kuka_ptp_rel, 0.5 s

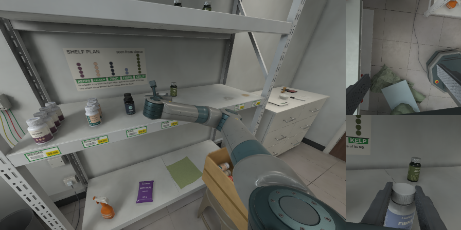R joints 76 54 -65 122 3 -111 -103, 692 -459 870, 72 -68 -14, -69 -73 -1, 42. L joints -19 146 19 48 138 -115 -11, 503 550 1105, 0 0 -100, 0 -100 0, 128. Torso joints 602. Base. Head -40 28. Camera 125 -59 1106, 68 -57 -46, -64 -77 0

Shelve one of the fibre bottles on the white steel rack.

R: PTP_REL {A1 0.02, A2 0.00, A3 -0.09, A4 0.01, A5 0.06, A6 -0.09, A7 -0.18}
R: GRIP(54.9)
